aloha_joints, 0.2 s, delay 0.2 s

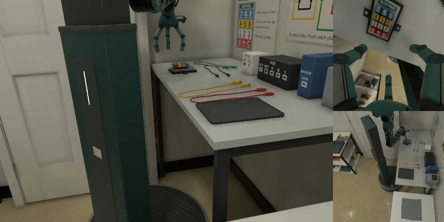R joints -26 -8 112 15 -67 157, 357 161 128, 1 0 -100, -68 -73 0, 109, tips 0 -63 153, 54 31 152, -54 31 152. Torso joints 837. Base. Camera -521 -652 269, 67 65 -36, 68 -73 -4
[-0.448, -0.131, 1.950, 0.258, -1.165, 2.741, 0.74, 0.000, -0.063, 0.153, 0.054, 0.031, 0.152, -0.054, 0.031, 0.152, 0.837, 0.000, 0.000, 0.000]

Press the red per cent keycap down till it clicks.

[-0.545, -0.161, 2.081, 0.188, -1.249, 2.863, 0.74, 0.000, -0.064, 0.153, 0.055, 0.031, 0.152, -0.055, 0.031, 0.152, 0.837, 0.000, 0.000, 0.000]
